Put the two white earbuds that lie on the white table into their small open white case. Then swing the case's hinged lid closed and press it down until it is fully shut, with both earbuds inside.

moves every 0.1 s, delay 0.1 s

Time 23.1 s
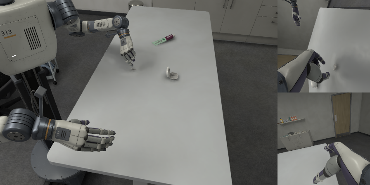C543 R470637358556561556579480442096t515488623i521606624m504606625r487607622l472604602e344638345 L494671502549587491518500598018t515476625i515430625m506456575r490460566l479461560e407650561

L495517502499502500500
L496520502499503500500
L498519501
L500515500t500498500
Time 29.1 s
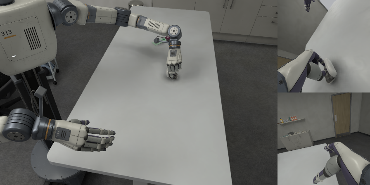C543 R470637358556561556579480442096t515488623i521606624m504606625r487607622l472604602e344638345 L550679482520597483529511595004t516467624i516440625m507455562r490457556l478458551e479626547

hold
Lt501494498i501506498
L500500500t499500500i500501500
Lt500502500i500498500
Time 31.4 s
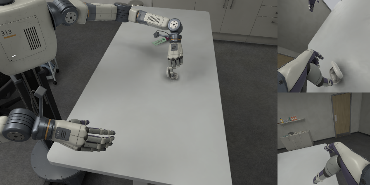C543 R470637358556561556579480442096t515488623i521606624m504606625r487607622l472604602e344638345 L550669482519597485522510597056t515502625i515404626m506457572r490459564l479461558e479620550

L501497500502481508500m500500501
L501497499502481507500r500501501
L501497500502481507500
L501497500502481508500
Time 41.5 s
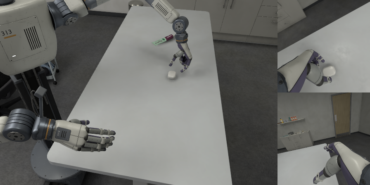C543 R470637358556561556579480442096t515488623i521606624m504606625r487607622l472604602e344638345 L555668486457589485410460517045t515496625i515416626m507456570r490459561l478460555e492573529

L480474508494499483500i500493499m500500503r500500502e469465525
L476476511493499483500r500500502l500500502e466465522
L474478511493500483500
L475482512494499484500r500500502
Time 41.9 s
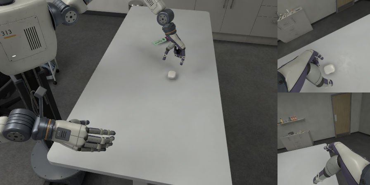C543 R470637358556561556579480442096t515488623i521606624m504606625r487607622l472604602e344638345 L547658489479595476403483519054t515501624i515406625m507456574r490459564l478460558e480559538

L478486510495499486500l501500501
L483490507496499490500
L489494504497500493500r500501501
L495497502l500501501
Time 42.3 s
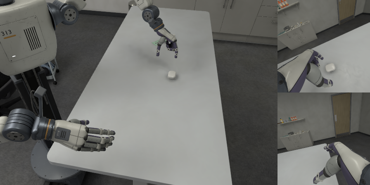C543 R470637358556561556579480442096t515488623i521606624m504606625r487607622l472604602e344638345 L540653492496595470402502518054t515501624i515406625m507456574r490459565l479460559e470549540

hold
hold
hold
hold
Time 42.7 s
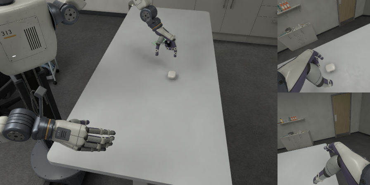C543 R470637358556561556579480442096t515488623i521606624m504606625r487607622l472604602e344638345 L539652492498595469402504518054t515501624i515406625m507456574r490460566l479461560e469548540

hold
hold
hold
hold
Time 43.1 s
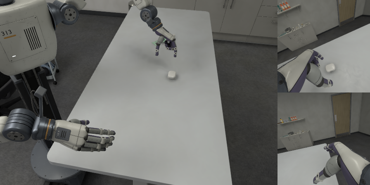C543 R470637358556561556579480442096t515488623i521606624m504606625r487607622l472604602e344638345 L539652492498595469402503518054t515501624i515406625m507456574r490460566l479461560e469548540

hold
hold
hold
hold
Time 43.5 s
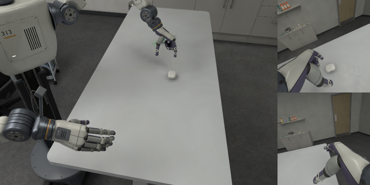C543 R470637358556561556579480442096t515488623i521606624m504606625r487607622l472604602e344638345 L539652492498595469402503518054t515501624i515406625m507456574r490460566l479461560e469548540

done
